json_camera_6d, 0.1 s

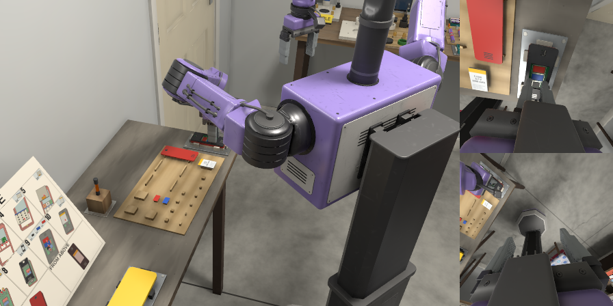R 199 -289 1386, -3 80 61, 82 -33 47, 94. L -55 -56 1592, -2 80 60, 28 -57 77, 19. Base. Camera 962, 3 -80 -61
{"right": {"position": [0.199, -0.289, 1.386], "rotation": [-0.574, -0.507, 0.643, 0.819, -0.331, 0.469], "gripper": 0.094}, "left": {"position": [-0.055, -0.056, 1.592], "rotation": [-0.960, -0.188, 0.209, 0.280, -0.574, 0.770], "gripper": 0.019}, "base": [0.000, 0.000, 0.000]}

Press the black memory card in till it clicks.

{"right": {"position": [0.199, -0.289, 1.386], "rotation": [-0.574, -0.508, 0.643, 0.819, -0.331, 0.469], "gripper": 0.094}, "left": {"position": [-0.054, -0.065, 1.586], "rotation": [-0.960, -0.188, 0.208, 0.280, -0.575, 0.769], "gripper": 0.019}, "base": [0.000, 0.000, 0.000]}
